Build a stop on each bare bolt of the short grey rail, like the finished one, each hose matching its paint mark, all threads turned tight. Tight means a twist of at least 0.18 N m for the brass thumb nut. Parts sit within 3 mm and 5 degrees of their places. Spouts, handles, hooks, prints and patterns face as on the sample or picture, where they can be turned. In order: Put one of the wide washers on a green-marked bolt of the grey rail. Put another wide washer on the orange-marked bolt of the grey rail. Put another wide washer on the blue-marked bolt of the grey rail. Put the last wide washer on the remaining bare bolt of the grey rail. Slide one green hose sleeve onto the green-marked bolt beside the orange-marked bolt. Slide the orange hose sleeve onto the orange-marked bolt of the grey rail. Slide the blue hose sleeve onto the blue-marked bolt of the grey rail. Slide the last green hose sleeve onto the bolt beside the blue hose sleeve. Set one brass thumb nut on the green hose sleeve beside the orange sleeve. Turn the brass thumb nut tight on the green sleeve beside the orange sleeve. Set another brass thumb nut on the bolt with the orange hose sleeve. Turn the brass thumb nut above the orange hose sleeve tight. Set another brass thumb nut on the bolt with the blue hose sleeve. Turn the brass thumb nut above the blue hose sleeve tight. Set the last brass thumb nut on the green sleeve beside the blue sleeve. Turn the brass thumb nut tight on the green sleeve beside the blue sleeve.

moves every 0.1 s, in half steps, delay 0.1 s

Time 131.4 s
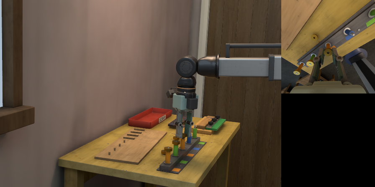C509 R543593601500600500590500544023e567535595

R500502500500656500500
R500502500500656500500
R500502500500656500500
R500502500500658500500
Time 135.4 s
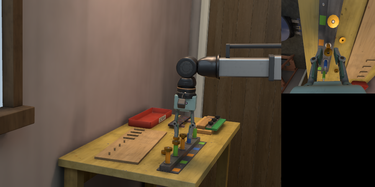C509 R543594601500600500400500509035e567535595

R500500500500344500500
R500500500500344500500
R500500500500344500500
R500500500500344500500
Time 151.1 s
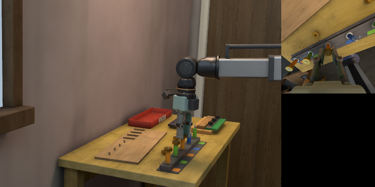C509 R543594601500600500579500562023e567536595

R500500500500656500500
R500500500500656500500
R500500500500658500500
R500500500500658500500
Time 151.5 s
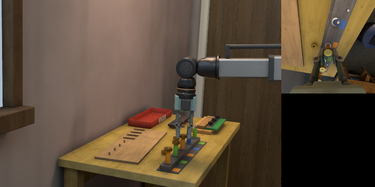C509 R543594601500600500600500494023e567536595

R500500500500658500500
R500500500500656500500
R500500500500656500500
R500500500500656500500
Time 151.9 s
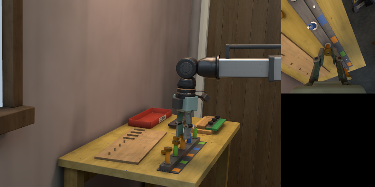C509 R543594601500600500554500416023e567536595

R500500500500658500500
R500500500500658500500
R500500500500658500500
R500500500500656500500
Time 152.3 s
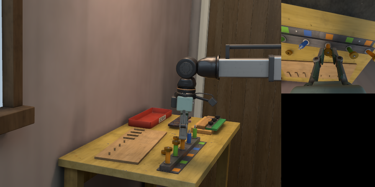C509 R543594601500600500484500401023e567536595

R500500500500656500500
R500500500500656500500
R500500500500658500500
R499500498500658500500
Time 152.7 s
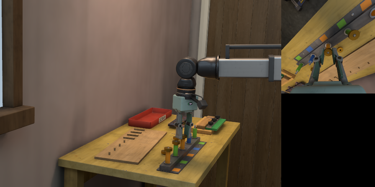C509 R543594601500600500416500446023e567536595

R499500498500658500500
R499500498500656500500
R499500498500656500500
R499500498500656500500
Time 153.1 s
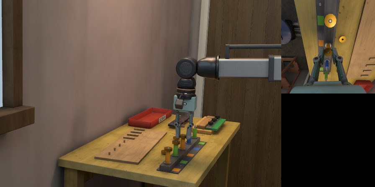C509 R543594601500600500407500536023e567536595

R499500498500658500500
R499500498500658500500
R499500498500650500500
R499500498500610500500
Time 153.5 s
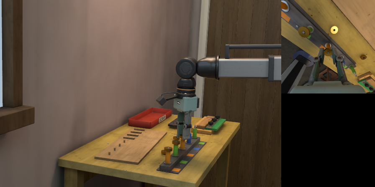C509 R543594601500600500465500594023e567536595

R499500498500564500500
hold
hold
hold
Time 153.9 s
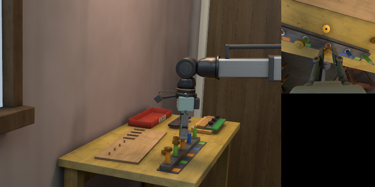C509 R543594601500600500501500600023e567536595

hold
R500500500500500500511
R500500500500492500500
R500500500500452500500
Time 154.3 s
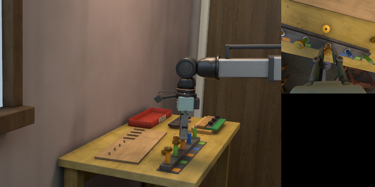C509 R543594601500600500503500600031e567536595

R500500500500406500500
R500500500500370500500
R500500500500352500500
R500500500500346500500
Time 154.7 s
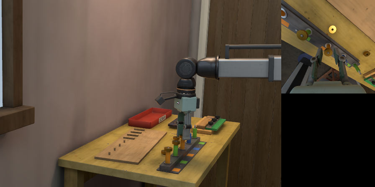C509 R543594601500600500457500590034e566536595

R500500500498344501500
R500500500498344501500
R500500500500344500500
R500500500500344500500
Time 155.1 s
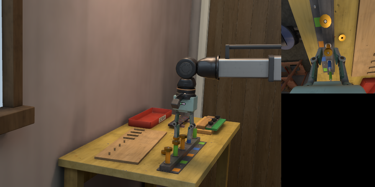C509 R543594601500600500404500530034e567536595

R500500500500344500500
R500500500500344500500
R500500500500344500500
R500500500500344500500
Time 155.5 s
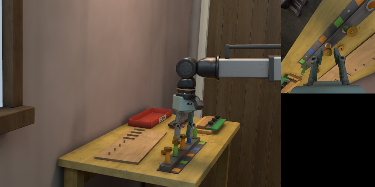C509 R543594601500600500414500449034e567536595

R500500500500344500500
R500500500500342500500
R500500500500342500500
R500500500500342500500
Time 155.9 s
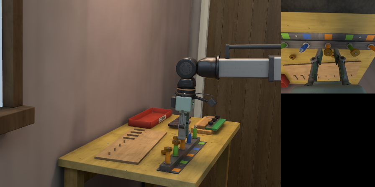C509 R543594601500600500470500405034e567536595

R500500500500344500500
R500500500500344500500
R500500500500344500500
R500500500500344500500
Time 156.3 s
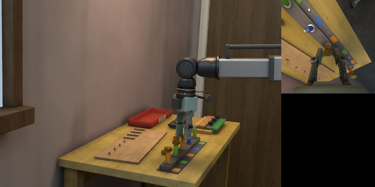C509 R543594601500600500551500414034e567536595

R500500500500344500500
R500500500500344500500
R500500500500344500500
R500500500500344500500
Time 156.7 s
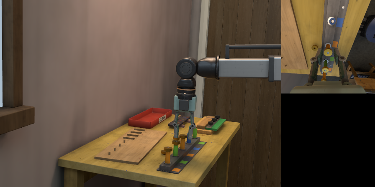C509 R543594601500600500599500490034e567536595

R500500500500342500500
R500500500500342500500
R500500500500350500500
R500500500500390500500
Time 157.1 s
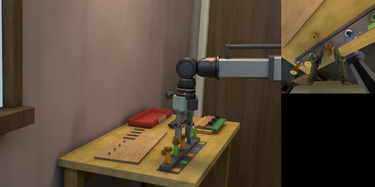C509 R543594601500600500581500559034e567536595

R500500500500442500479
R500500500500518500500
R500500500500582500500
R500500500500626500500
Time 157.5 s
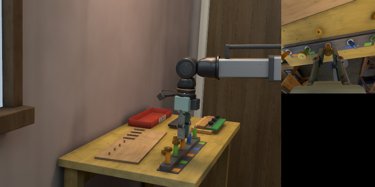C509 R543594601500600500553500585025e567536595

R500500500500648500500
R500500500500654500500
R500500500500656500500
R500500500500656500500
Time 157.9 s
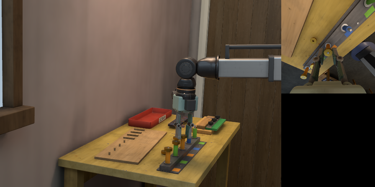C509 R543594601500600500597500525025e567536595

R500500500500656500500
R500500500500658500500
R500500500500658500500
R500500500500658500500
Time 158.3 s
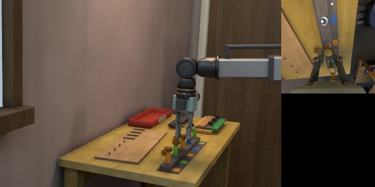C509 R543594601500600500589500454025e567536595

R500500500500656500500
R500500500500656500500
R500500500500656500500
R500500500500658500500
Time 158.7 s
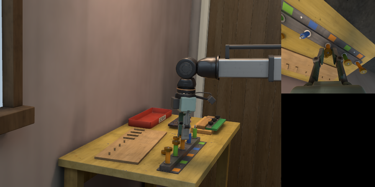C509 R543594601500600500515500401025e567536595

R500500500500658500500
R500500500500658500500
R500500500500656500500
R500500500500656500500
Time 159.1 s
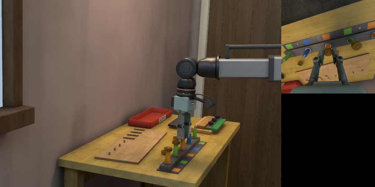C509 R543594601500600500436500423025e567536595

R500500500500656500500
R499500498500658500500
R499500498500658500500
R499500498500658500500
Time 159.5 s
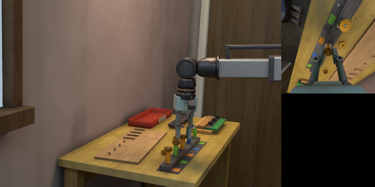C509 R543594601500600500401500485025e567536595

R500500500500656500500
R500500500500656500500
R500500500500658500500
R500500500500500500500
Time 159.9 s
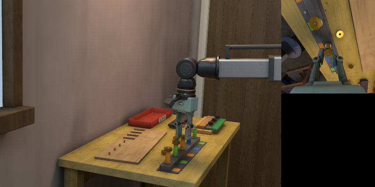C509 R543595601500600500429500570025e567536595

hold
hold
hold
hold
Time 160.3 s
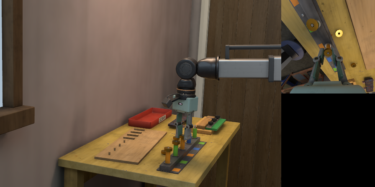C509 R542595601500600500427500569023e567536595

R500498500500498500500
R500498500500526500500
R500498500500552500500
R500498500500554500500
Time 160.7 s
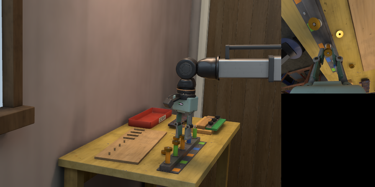C509 R542595601500600500426500567023e567536595

hold
hold
hold
hold
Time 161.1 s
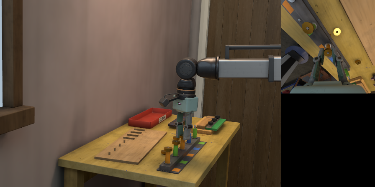C509 R542595601500600500439500579023e567536595

hold
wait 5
R500496500500502500518
hold
hold
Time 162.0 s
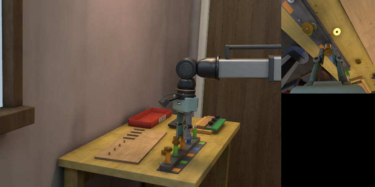C509 R542595601500600500440500580027e567536595

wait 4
R500502500
hold
R500504500
R500502500
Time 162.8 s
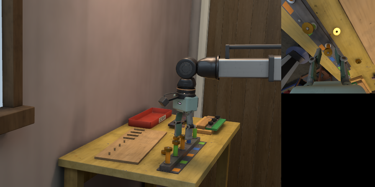C509 R542594601500600500441500580041e567536595

hold
hold
R501488502
R501474506499500503500
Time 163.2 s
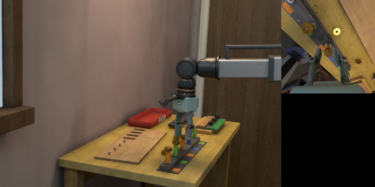C509 R542595601500600500441500580041e567536595

R499456522492500510500
R499446542485500520500
R498454563478500530500
R498470578475500536500
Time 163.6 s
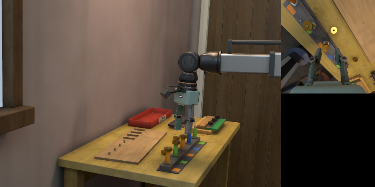C509 R542588605494600496441500580041e569532598

R497490585472498539500
R499504589470498540500
R499512589470498540500
R499516590470500540500
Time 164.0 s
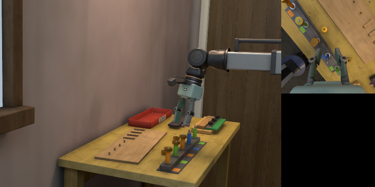C509 R542586618475595481440500580041e578531616

R498518591471500542500
R498522591471500542500
R497528589471498542500
R499534589470498540500
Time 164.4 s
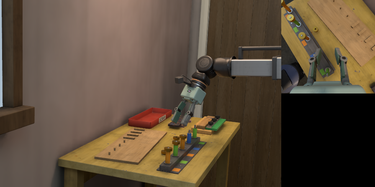C509 R542589631455583466439500580041e587539635

R499544584471498537500
R500552577474500534500
R500554557479500527500
R500550538
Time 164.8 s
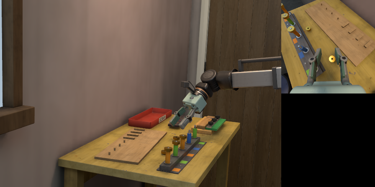C509 R541596644440566454439500579041e594552653

R500536520493500510500
R499524507
hold
hold
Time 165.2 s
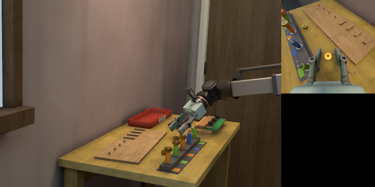C509 R541602648437560451439500579041e596562660

hold
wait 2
R502510499
R503518501500502500500
R503526501
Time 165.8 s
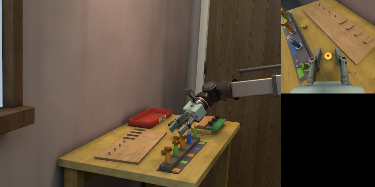C509 R541603648437560451439500579041e596563660

R503528501
R502524499
hold
R500510500
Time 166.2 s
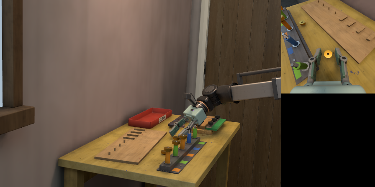C509 R542607648436560452439500580041e597566660

R500504500
R500502500500500500473
hold
hold
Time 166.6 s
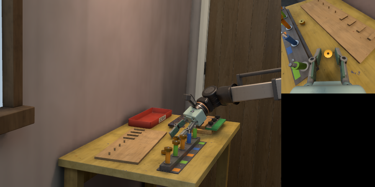C509 R542608648436560452440500580041e597567660

hold
hold
hold
hold
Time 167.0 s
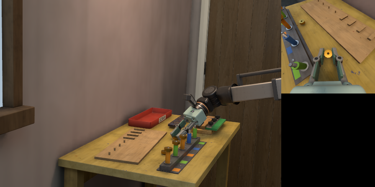C509 R542608648436560452440500580023e597567660

hold
R500488500
R501472497
R503442492500504500500
R507420481500508500500
R513412461500520500500
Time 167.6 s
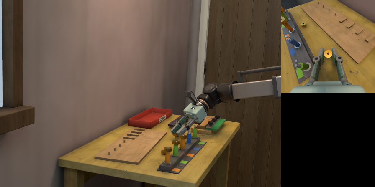C509 R542603647436560452440500580023e597564659

R522420437500530500500
R527432415500540500500
R532444402500546500500
R536456400500548500500
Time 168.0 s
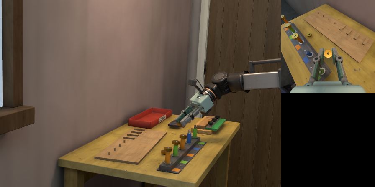C509 R545591638430561463453500588023e603553647

R534468405501546502500
R529486423499538503500
R521502444499526503500
R512512468500516500500
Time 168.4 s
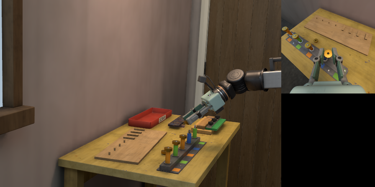C509 R550586624422560481476499597023e614547623

R504514485
hold
hold
hold
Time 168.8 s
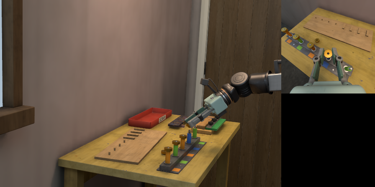C509 R551588621422560485480499598023e617549617

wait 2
R500506500
R500512500
R500520500
R500522500
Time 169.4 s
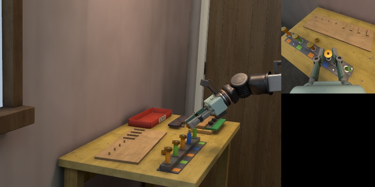C509 R551589621422560485480499598023e617549617

R500520500
R500516500
hold
R502506499
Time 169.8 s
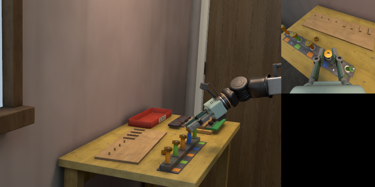C509 R551592621422560485480499598023e616552617

hold
hold
R500502500500500500511
hold
hold
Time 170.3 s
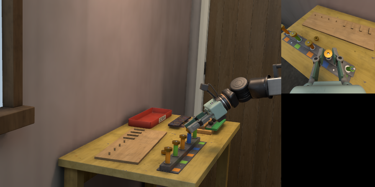C509 R551592621422560485480499598033e616553617

hold
R500500500500496496500
R499500498502492486500
R498500501505486473500
R498500501510480465500
